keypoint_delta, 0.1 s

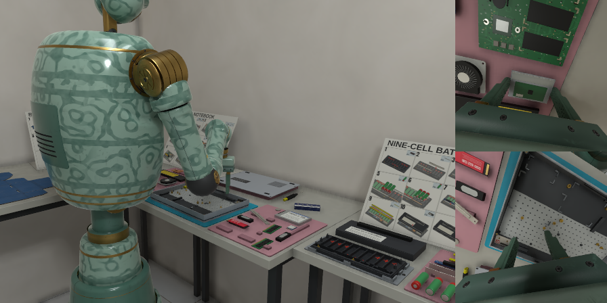R -28 441 1307, 1 100 0, -99 1 12, 53. L -343 483 1645, 1 100 0, -71 0 70, 83. Base. Camera 506, 0 22 97, 100 -1 0

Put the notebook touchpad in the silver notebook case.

R535501458503501480498501517 L500500500508501494494501508 B500500500
